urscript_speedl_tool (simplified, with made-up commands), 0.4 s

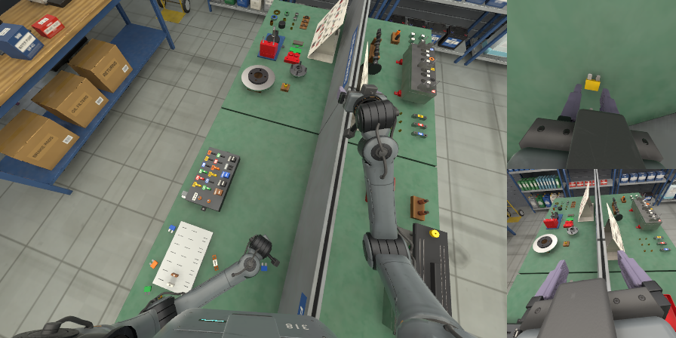R 343 463 450, 23 49 84, 97 -9 -22, 94. L 26 933 -28, 0 100 0, 82 0 57, 37. Base. Camera 974, 0 93 36, 100 0 0

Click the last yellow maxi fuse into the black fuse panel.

right: speedl(in_tool([0.000, 0.000, 0.000, 0.00, 0.00, 0.00]), a=5)
right: rq_move(0)
left: speedl(in_tool([0.009, 0.002, 0.029, 0.00, 0.00, 0.02]), a=5)
left: rq_move(155)
set_base([0.000, 0.000, 0.000])
